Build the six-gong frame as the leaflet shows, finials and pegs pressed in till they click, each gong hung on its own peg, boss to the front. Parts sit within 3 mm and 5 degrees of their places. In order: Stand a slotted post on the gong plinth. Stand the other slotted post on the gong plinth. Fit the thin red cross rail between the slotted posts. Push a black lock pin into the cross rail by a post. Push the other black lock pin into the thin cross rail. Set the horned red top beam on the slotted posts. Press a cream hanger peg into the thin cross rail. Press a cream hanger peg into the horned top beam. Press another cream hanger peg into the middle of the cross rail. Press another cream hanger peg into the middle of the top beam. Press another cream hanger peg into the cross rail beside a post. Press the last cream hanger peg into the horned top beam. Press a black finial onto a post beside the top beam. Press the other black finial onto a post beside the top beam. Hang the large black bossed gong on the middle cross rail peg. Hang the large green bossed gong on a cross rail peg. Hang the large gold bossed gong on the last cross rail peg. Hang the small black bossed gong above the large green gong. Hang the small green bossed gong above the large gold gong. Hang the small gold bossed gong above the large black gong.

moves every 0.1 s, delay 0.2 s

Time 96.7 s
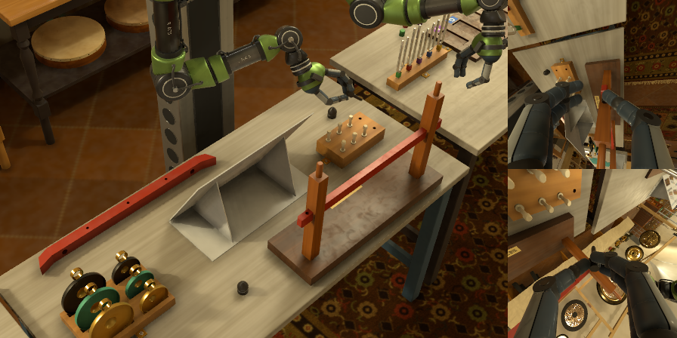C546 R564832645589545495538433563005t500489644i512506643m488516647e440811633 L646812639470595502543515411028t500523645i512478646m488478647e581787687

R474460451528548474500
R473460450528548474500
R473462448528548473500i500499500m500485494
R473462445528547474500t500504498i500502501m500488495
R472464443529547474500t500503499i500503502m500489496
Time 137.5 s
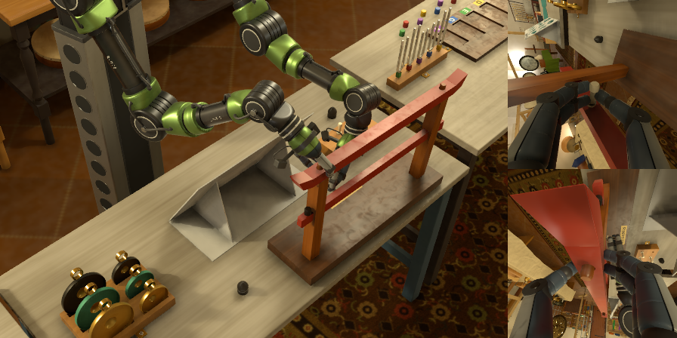C546 R539804543545588513441519578029t500476645i512523646m488522646e440801585 L549840563455553428536585540004t500511645i512490647m488491646e507789655

L507501494
L504501498
L501501501
L499501503
L498501505
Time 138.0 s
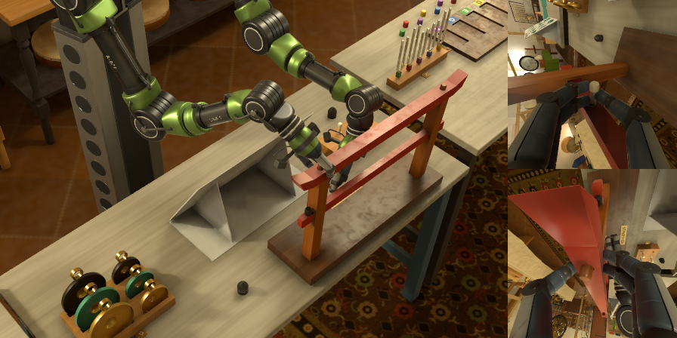C546 R539804543545588513441519578029t500475645i512522646m488521646e440801585 L550840562455553428536585540004t500511645i512490647m488491646e509787654

Lt500480490m500515493
L499502503
L500502502
hold
hold
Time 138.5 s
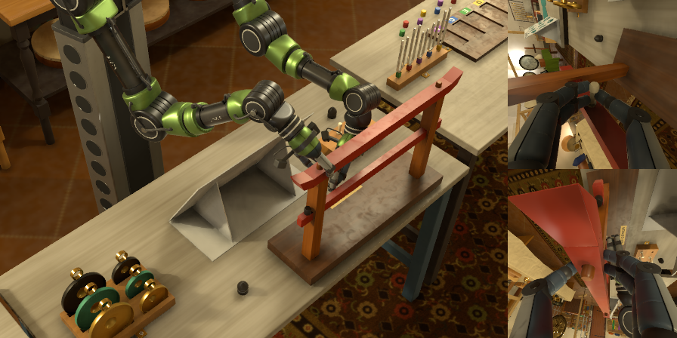C546 R539804543545589513440519578029t500476645i512522646m488522646e440801585 L549840563456553428536584540004t500511645i512490647m488491646e507789656

hold
Lt500489495i500509496m500508497
Lt500501500i500501500m500501500
Lt500502500i500499500m500499500
Lt500502500i500497500m500497500
Lt500503500i500496500m500496500
Lt500507500i500491500m500491500
Lt500508500i500493500
Lt500505500
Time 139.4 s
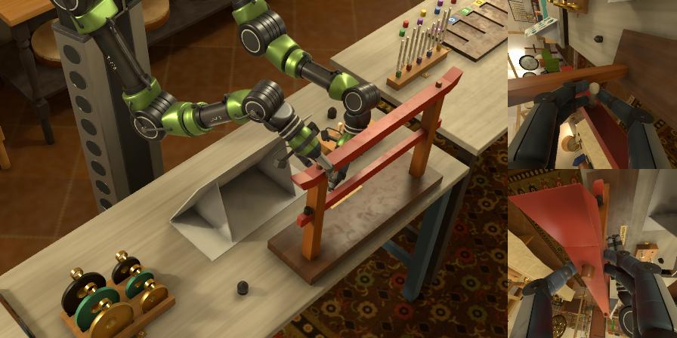C546 R539804543545588513440519578029t500476645i512522646m488522646e440801585 L549840563456553428536584540010t500515645i512487647m488489646e507789656

Lm500497500
Lm500498500
L504500503
L507496508
L512491517500499501500
L517486525499498502500
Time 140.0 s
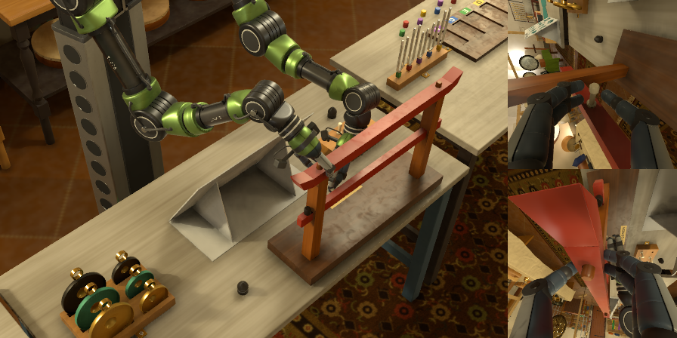C546 R539804543545588513440519578029t500476645i512522646m488522646e440801585 L549840563456553428536584540024t500521645i512480647m488481646e507789656

L520488537498494508500
L521495550496488515500
L520505562494481523500
L517514568493476528500
L512519569492474531500
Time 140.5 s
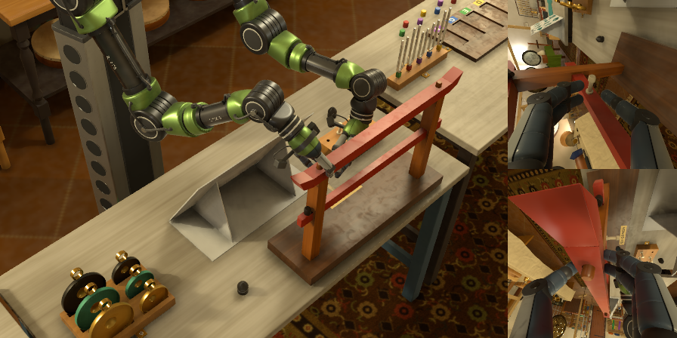C546 R539804543545588513440519578029t500476645i512522646m488522646e440801585 L553836572456550425531586540024t500521645i512480647m488480646e508792662

L508522567492472533500
L504523564492471533500
L501524562492470532500
L498525560492470531500
L495526559492469530500
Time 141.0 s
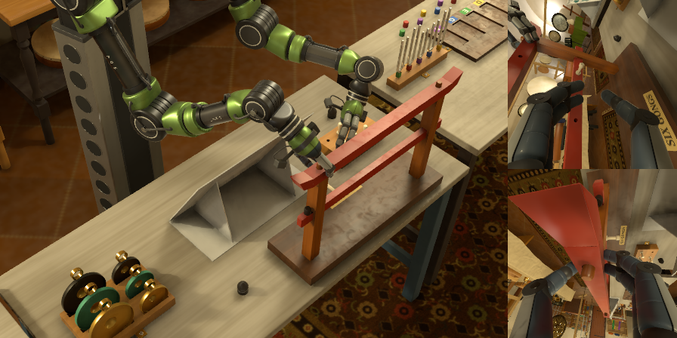C546 R539804543545588513440519578029t500476645i512522646m488522646e440801585 L559841600472525407478592532024t500521645i512480647m488480646e502801680

L493527557492468530500
L491528556492467529500
L490530555491467529500
L488531555491467528500
L488533555490466527500
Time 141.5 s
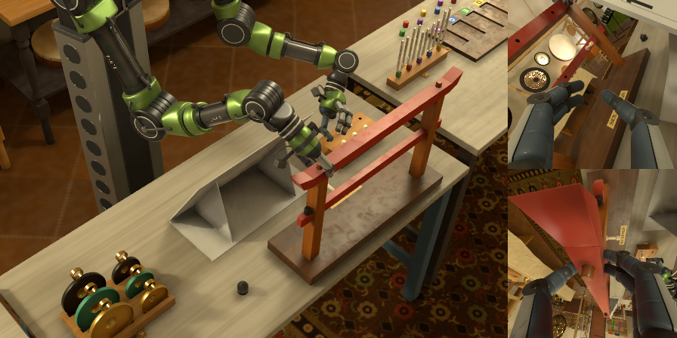C546 R539804543545588513440519578029t500476645i512522646m488522646e440801585 L557849623507510401435576503024t500521645i512480647m488480646e486808693

L488534555490466527500
L489535555489465526500
L490535554488465526500
L493534552488466525500
L496532548488467525500
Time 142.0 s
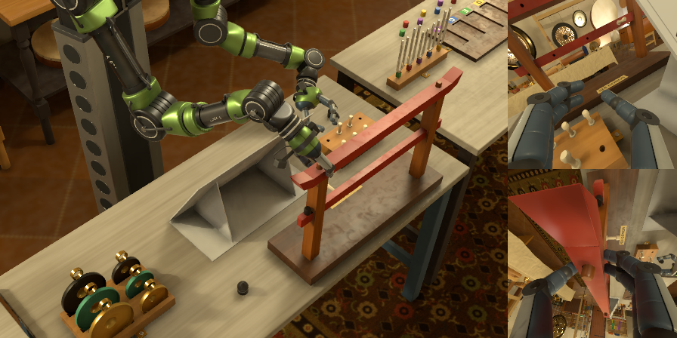C546 R539804543545588513440519578029t500476645i512522646m488522646e440801585 L553861645548507412420545461024t500521645i512480647m488480646e467811697

L501528540488469524500
L504524529489471523500
L508518517491477518500
L511512506494484512500
L511508500497491507500
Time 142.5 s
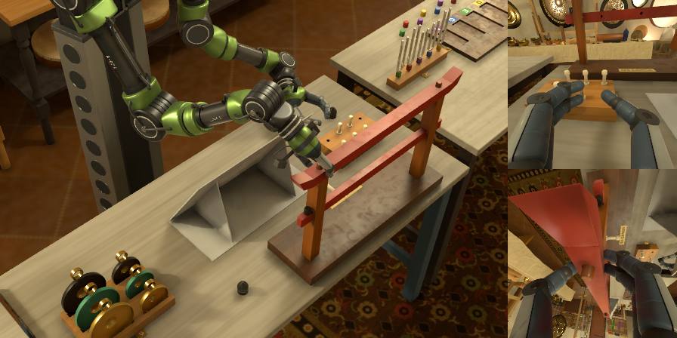C546 R539804543545588513440519578029t500476645i512522646m488522646e440801585 L552872663577516438436511424024t500521645i512480647m488480646e456811695

L509506498
hold
hold
L502503500
hold
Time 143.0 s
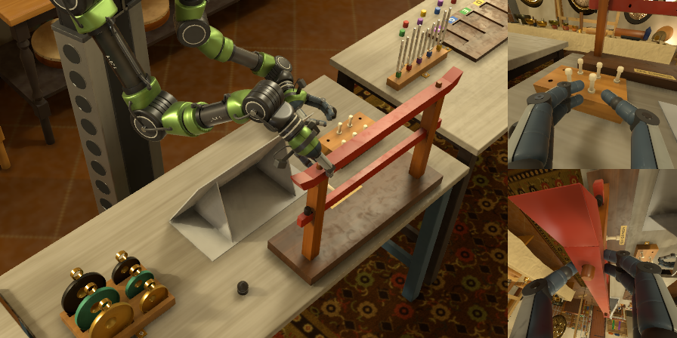C546 R539804543545588513440519578029t500476645i512522646m488522646e440801585 L555875664583522449448500415024t500521645i512480647m488480646e455810695

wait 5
L505504498
L509506495
L515507491
L520508489
L523509487
L523509487t500496500i500505499m500504500
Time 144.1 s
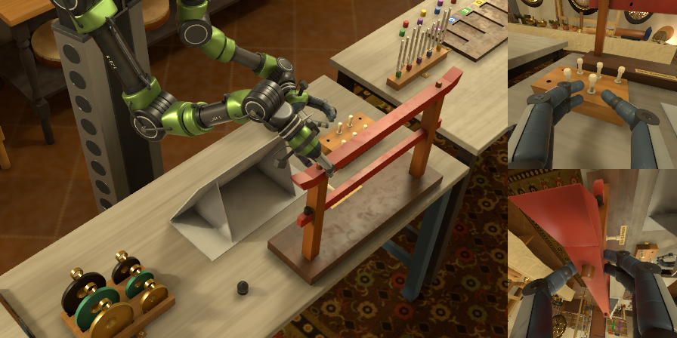C546 R539804543545588513440519578029t500476645i512522646m488522646e440801585 L557876663583522449448500415024t500521645i512480647m488480646e457811695

L518507490i500506499
Lt500495500m500504500
Lt500495500i500505500m500504500
Lt500495500i500504500m500504500
Lt500495500i500504500m500504500
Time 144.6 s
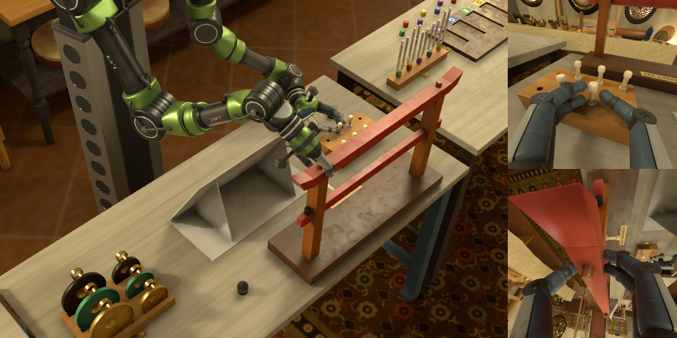C546 R539804543545588513440519578029t500476645i512522646m488522646e440801585 L564878659583522449448500415018t500518645i512484646m488483646e465811697

Lt500495500i500505500m500504500
Lt500501500i500500501m500504500
Lt500501500m500504500
Li500500499m500505500
Lm500505500
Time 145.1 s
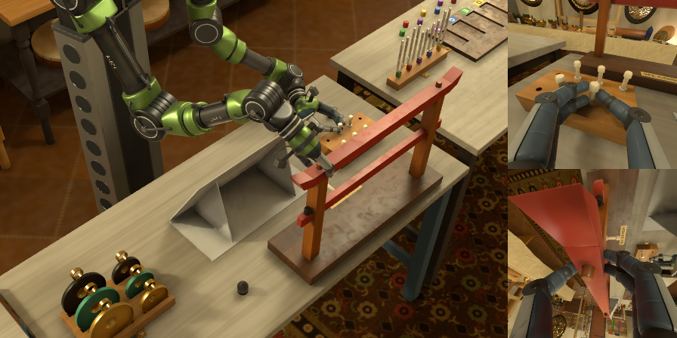C546 R539804543545588513440519578029t500476645i512522646m488522646e440801585 L564878659583522449448500415008t500513646i512488647m488488646e465811697

Lt500499500i500502499m500501500
Lt500495498i500505499m500502499
Lt500490496i500508498m500505497
Lt500488495i500509497m500508496
L501498500
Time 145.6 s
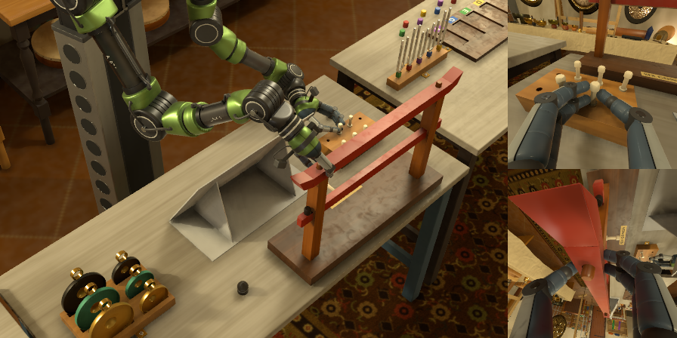C546 R539804543545588513440519578029t500476645i512522646m488522646e440801585 L564878659583522449448500415008t500514646i512488647m488491647e465811697

L501491500i500509497
L501482500500501500500i500509496
L501474499501503498500
L499466492503509492500
L497460482506516485500
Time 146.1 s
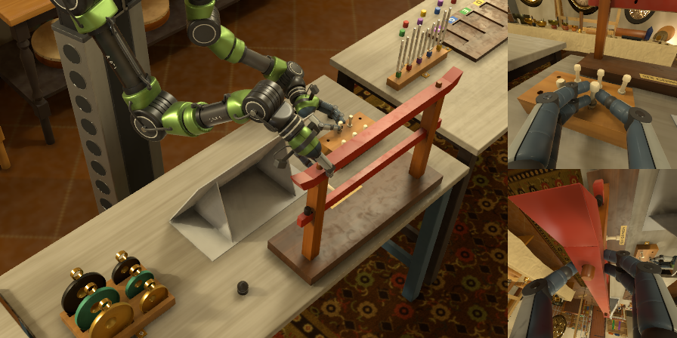C546 R539804543545588513440519578029t500476645i512522646m488522646e440801585 L564875658583522449447500415005t500512645i512489647m488492646e462811696

L494457468508523478500
L492455456509527473500
L491457449508529469500
L491459446508530468500
L491462446507531467500
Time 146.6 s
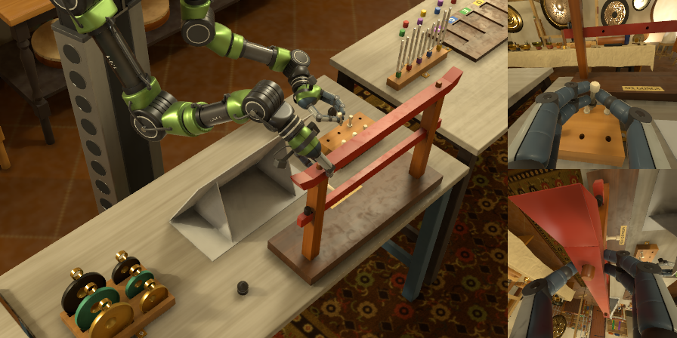C546 R539804543545588513440519578029t500476645i512522646m488522646e440801585 L563861652576514436435515426005t500512645i512490646m488492646e459811696

L491464447507531467500
L492465448507531466500
L492465449507530466500
L492465449507530466500
L491465449508530467500
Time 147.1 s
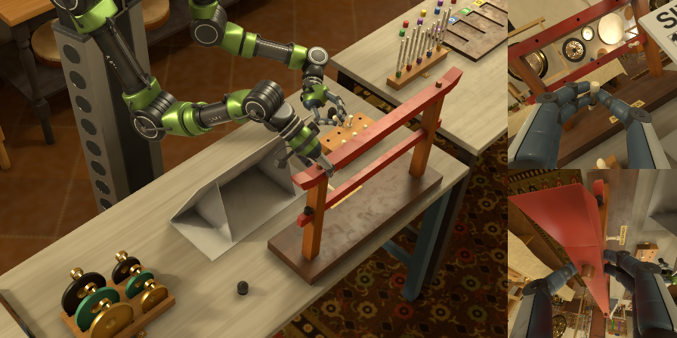C546 R539804543545588513440519578029t500476645i512522646m488522646e440801585 L558842628542494410427557462005t500512645i512490646m488492646e468811696

L490464448508530467500
L488463447508530467500
L486462446509530467500
L484461444509530467500
L482460442510530467500
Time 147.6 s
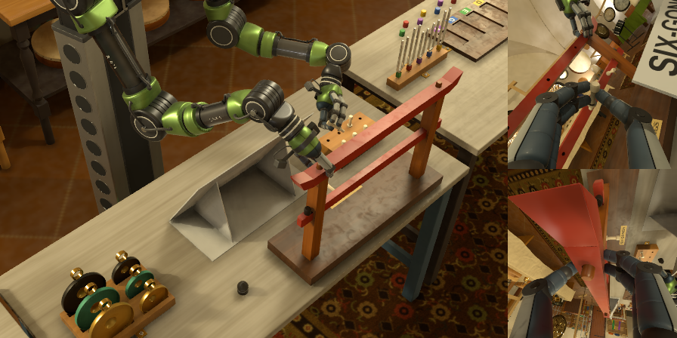C546 R539804543545588513440519578029t500476645i512522646m488522646e440801585 L553828608499494400453588495005t500512645i512490646m488492646e482809690

L481460440510530468500
L482462440509529470500
L485466443509527473500
L492475451507522477500
L500483460506517483500
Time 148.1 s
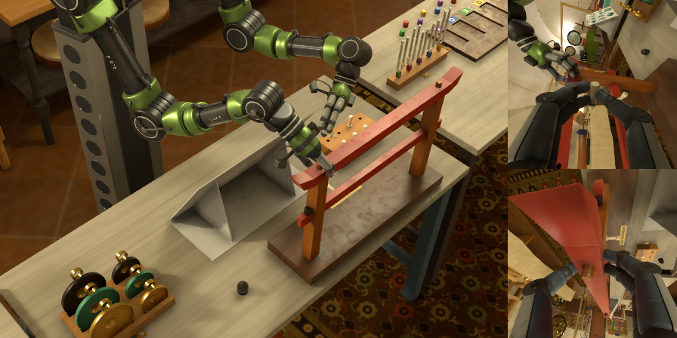C546 R539804543545588513440519578029t500476645i512522646m488522646e440801585 L544812585462516409498598518005t500512645i512490646m488492646e496803677

L507491471503511489500
L511496480
L510500488
hold
L505502497
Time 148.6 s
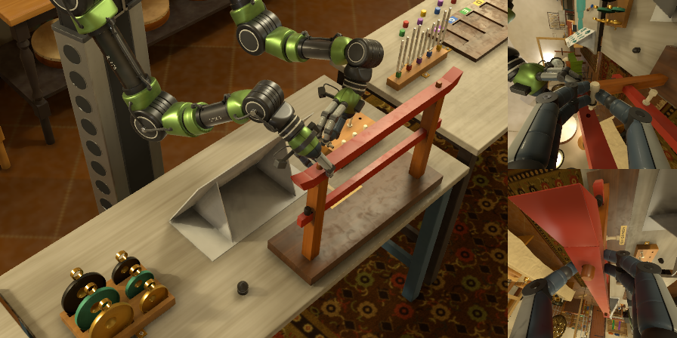C546 R539804543545588513440519578029t500476645i512522646m488522646e440801585 L543805570448533421525594523005t500512645i512490646m488492646e505794663

hold
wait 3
Lt500491496i500510496
hold
L502501500
hold
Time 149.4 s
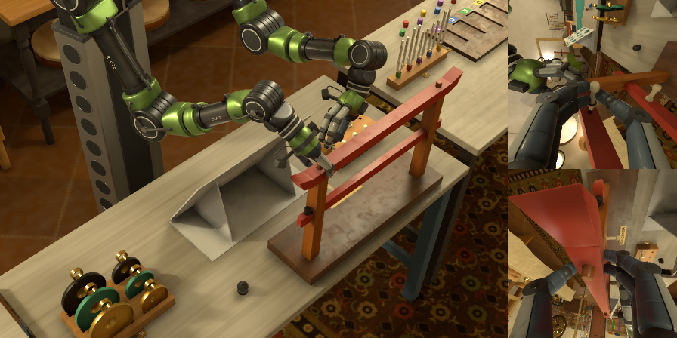C546 R539804543545588513440519578029t500476645i512522646m488522646e440801585 L545805568447533422526594522005t500512645i512490646m488492646e507792661

hold
L504500499502500501500
L505499497503500502500
L506499496
L506500495
L507501495
L507502495500500501500
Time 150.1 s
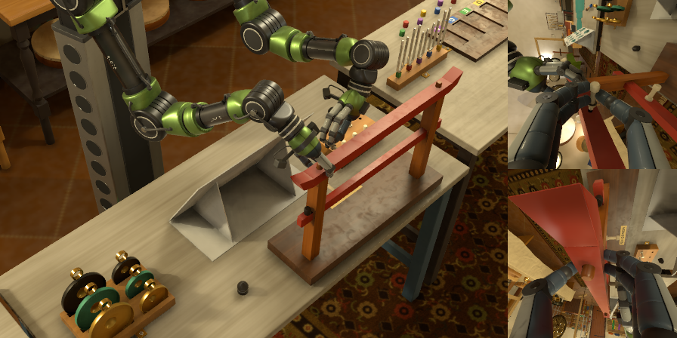C546 R539804543545588513440519578029t500476645i512522646m488522646e440801585 L545804568447534422525594524005t500513645i512490646m488492646e508791660

L506501495
hold
hold
L503502499
hold
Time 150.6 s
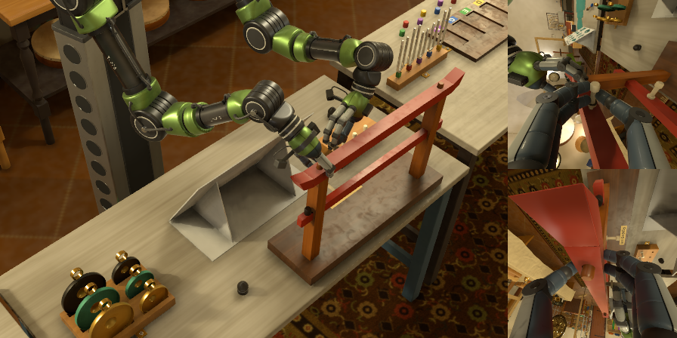C546 R539804543545588513440519578029t500476645i512522646m488522646e440801585 L547804566447534423524594525005t500513645i512490646m488492646e510789659

hold
L504502497t500489496i500511495m500509496
L506502495t500482492i500516492m500514493
L508502493i500517492m500515493
L510502491t500481491
L510501490i500517492
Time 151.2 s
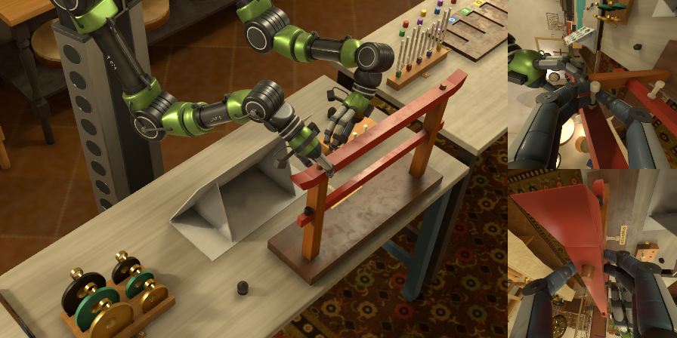C546 R539804543545588513441519578029t500476645i512522646m488522646e440801585 L548804565447534423524594525004t500512645i512490646m488492646e510788658

L511501490
Ri500487496 L510501491
L507502494
L503502499
Ri500490496m500488495 L499502503
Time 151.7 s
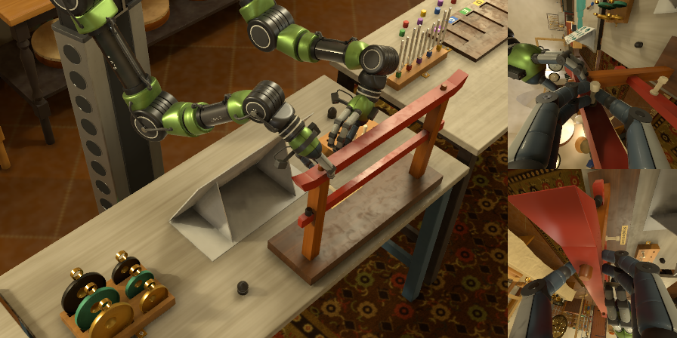C546 R540804542545588512441519578029t500473645i512520646m488519646e440801585 L550804563446534423524594525004t500512645i512490646m488492646e513785656

R500502503500500501500 L497502506
L496502507
hold
Ri500485495m500484494
L500501502
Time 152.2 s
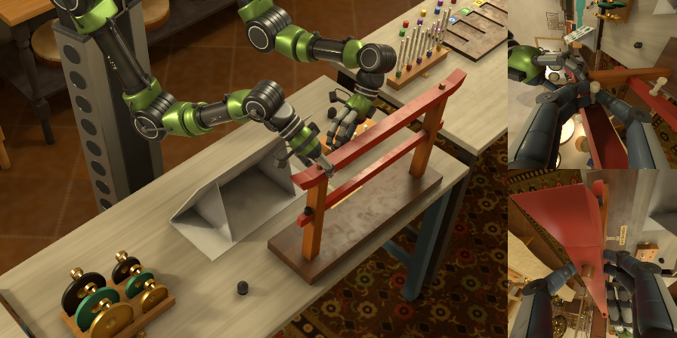C546 R539804543544589513441519578029t500476645i512523646m488522646e440801585 L548804564447534422524594525004t500512645i512490646m488492646e511787657

hold
R502501499 L501501501500500500500
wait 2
Rt500515495i500488497m500487496 Lt500486494i500514494m500511495
Rt500505499i500496499m500495499 Lt500495498i500505498m500504498
Rt500499500i500501500m500501500 Lt500501500i500499500m500499500
Rt500498500i500502500m500502500 Lt500502500i500498500m500498500
